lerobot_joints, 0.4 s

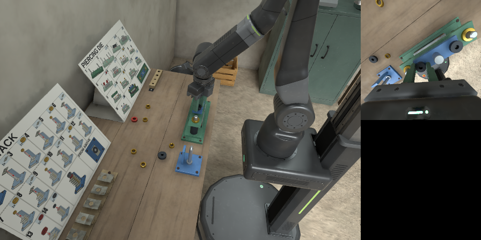R joints 4 24 117 0 40 -151, 374 -86 127, 0 0 -100, -54 -84 0, 27. Torso joints 465. Base. Camera 381 665 775, 6 -71 -70, -99 -14 6
{"j1.pos": 3.8, "j2.pos": 23.6, "j3.pos": 116.6, "j4.pos": -0.1, "j5.pos": 39.8, "j6.pos": -151.3, "grip.pos": 25, "t1.pos": 464.9, "forward.pos": 0.0, "left.pos": 0.0, "turn_left.pos": 0.0}

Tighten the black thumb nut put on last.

{"j1.pos": 3.8, "j2.pos": 23.5, "j3.pos": 116.6, "j4.pos": 0.0, "j5.pos": 40.0, "j6.pos": -125.8, "grip.pos": 0, "t1.pos": 465.0, "forward.pos": -0.1, "left.pos": 0.1, "turn_left.pos": 0.0}
